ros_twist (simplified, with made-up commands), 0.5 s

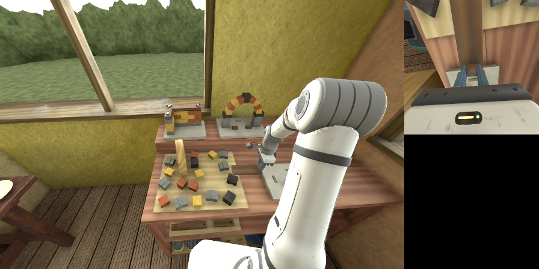R 521 -81 143, 1 0 -100, 99 13 1, 22. Base. Head 8 39. Camera 9 161 753, 77 10 -63, 13 -99 0

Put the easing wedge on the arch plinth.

twist: {linear: {x: -0.044, y: -0.155, z: 0.000}, angular: {x: 0.01, y: -0.01, z: -0.94}}
gripper: {position: 0.000}
cmd_vel: {linear: {x: 0.000, y: 0.000}, angular: {z: 0.000}}
head: {pan: 0.00, tilt: 0.00}
